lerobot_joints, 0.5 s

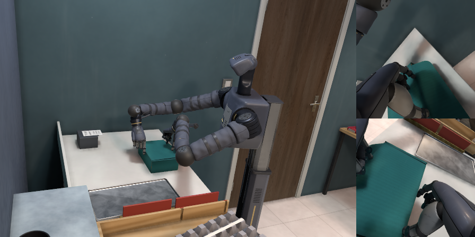R joints 66 20 -63 65 88 -92 -60, 556 -99 78, -12 -25 -96, -22 95 -22, 51, tips 15 2 124, 15 92 125, 6 44 73, -10 41 65, -21 39 59. L joints 61 12 -81 112 43 -70 21, 396 -125 93, 15 5 -99, -30 95 0, 53, tips 15 0 124, 15 -93 126, 7 -44 74, -10 -40 66, -22 -39 60. Torso joints 748. Base. Camera 567 1614 932, -11 -93 -36, -99 8 10
{"right_j1.pos": 65.6, "right_j2.pos": 20.2, "right_j3.pos": -63.0, "right_j4.pos": 64.6, "right_j5.pos": 87.6, "right_j6.pos": -92.2, "right_j7.pos": -59.7, "right_grip.pos": 53, "right_thumb_x.pos": 15.2, "right_thumb_y.pos": 1.6, "right_thumb_z.pos": 124.3, "right_index_x.pos": 14.9, "right_index_y.pos": 91.8, "right_index_z.pos": 125.2, "right_middle_x.pos": 6.0, "right_middle_y.pos": 43.8, "right_middle_z.pos": 73.0, "right_ring_x.pos": -9.7, "right_ring_y.pos": 40.8, "right_ring_z.pos": 65.0, "right_little_x.pos": -21.2, "right_little_y.pos": 39.3, "right_little_z.pos": 58.8, "left_j1.pos": 61.2, "left_j2.pos": 12.1, "left_j3.pos": -81.4, "left_j4.pos": 111.8, "left_j5.pos": 42.7, "left_j6.pos": -70.3, "left_j7.pos": 20.6, "left_grip.pos": 55, "left_thumb_x.pos": 14.6, "left_thumb_y.pos": -0.2, "left_thumb_z.pos": 124.3, "left_index_x.pos": 14.8, "left_index_y.pos": -92.8, "left_index_z.pos": 125.6, "left_middle_x.pos": 6.6, "left_middle_y.pos": -43.9, "left_middle_z.pos": 73.9, "left_ring_x.pos": -10.0, "left_ring_y.pos": -40.2, "left_ring_z.pos": 65.8, "left_little_x.pos": -21.6, "left_little_y.pos": -39.0, "left_little_z.pos": 59.8, "t1.pos": 747.8, "forward.pos": 0.0, "left.pos": 0.0, "turn_left.pos": 0.0}

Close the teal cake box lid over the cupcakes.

{"right_j1.pos": 65.2, "right_j2.pos": 20.4, "right_j3.pos": -62.9, "right_j4.pos": 64.3, "right_j5.pos": 87.8, "right_j6.pos": -92.0, "right_j7.pos": -60.3, "right_grip.pos": 53, "right_thumb_x.pos": 14.8, "right_thumb_y.pos": 2.3, "right_thumb_z.pos": 124.5, "right_index_x.pos": 15.3, "right_index_y.pos": 91.4, "right_index_z.pos": 126.0, "right_middle_x.pos": 6.0, "right_middle_y.pos": 43.9, "right_middle_z.pos": 73.1, "right_ring_x.pos": -9.7, "right_ring_y.pos": 40.8, "right_ring_z.pos": 65.2, "right_little_x.pos": -21.0, "right_little_y.pos": 39.3, "right_little_z.pos": 58.8, "left_j1.pos": 65.4, "left_j2.pos": 7.7, "left_j3.pos": -82.5, "left_j4.pos": 113.8, "left_j5.pos": 43.1, "left_j6.pos": -78.7, "left_j7.pos": 22.1, "left_grip.pos": 56, "left_thumb_x.pos": 15.5, "left_thumb_y.pos": -0.4, "left_thumb_z.pos": 124.4, "left_index_x.pos": 14.8, "left_index_y.pos": -94.2, "left_index_z.pos": 124.7, "left_middle_x.pos": 6.6, "left_middle_y.pos": -43.9, "left_middle_z.pos": 74.0, "left_ring_x.pos": -10.0, "left_ring_y.pos": -40.6, "left_ring_z.pos": 65.1, "left_little_x.pos": -21.3, "left_little_y.pos": -39.0, "left_little_z.pos": 59.9, "t1.pos": 747.5, "forward.pos": 0.0, "left.pos": 0.0, "turn_left.pos": 0.0}
